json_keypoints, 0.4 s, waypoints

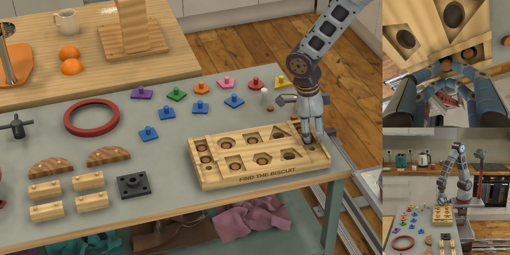R 456 -248 52, -16 7 -99, -40 -92 0, 16, tips 18 -15 146, 18 16 146, -18 6 143, -18 -7 143. Base. Camera 1068 931 1126, -17 -76 -62, -97 26 -5
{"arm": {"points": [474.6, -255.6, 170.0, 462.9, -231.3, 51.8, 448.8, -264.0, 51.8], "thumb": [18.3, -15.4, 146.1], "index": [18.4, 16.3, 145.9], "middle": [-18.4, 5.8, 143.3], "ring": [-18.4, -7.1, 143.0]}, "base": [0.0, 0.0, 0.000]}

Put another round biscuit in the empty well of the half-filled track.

{"arm": {"points": [474.6, -255.6, 170.1, 463.8, -229.1, 51.8, 447.8, -266.2, 51.9], "thumb": [18.3, -18.1, 146.4], "index": [18.4, 17.9, 146.2], "middle": [-18.4, 8.2, 143.6], "ring": [-18.4, -9.4, 143.3]}}
